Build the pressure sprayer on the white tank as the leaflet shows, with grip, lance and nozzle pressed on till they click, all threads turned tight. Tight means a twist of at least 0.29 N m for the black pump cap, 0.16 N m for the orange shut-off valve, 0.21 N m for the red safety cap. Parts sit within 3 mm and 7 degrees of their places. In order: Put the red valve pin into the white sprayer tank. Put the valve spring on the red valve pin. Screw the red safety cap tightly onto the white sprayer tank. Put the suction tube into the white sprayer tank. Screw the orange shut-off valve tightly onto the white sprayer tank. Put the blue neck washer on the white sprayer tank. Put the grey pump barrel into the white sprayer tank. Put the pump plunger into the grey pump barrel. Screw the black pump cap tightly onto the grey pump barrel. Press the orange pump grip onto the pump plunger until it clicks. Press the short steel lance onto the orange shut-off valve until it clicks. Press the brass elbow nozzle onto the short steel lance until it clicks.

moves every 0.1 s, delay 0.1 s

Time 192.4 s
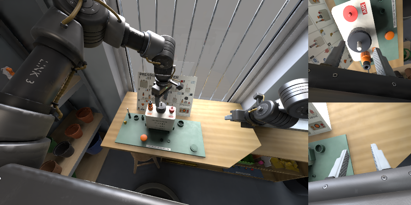C547 R600616327509586551599500483048e644532268 L510609352501600499436500423060e458511329

L469494467496474492500
L464499461496472490500
L463509460497470489500e433510503
L467519463498468489500
L473532469499467489500
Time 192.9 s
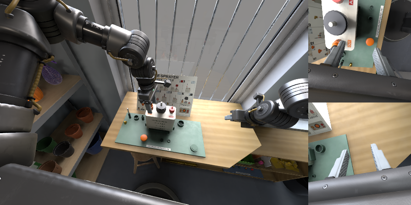C547 R600616327509586551599500483048e644532268 L496606336516599498475502403060e429511331

L481542478500468489500
L485551485501470489500
L489552490503472490500e492549512
L490554491504472491500e500553512
L491553492504473491500e500559509
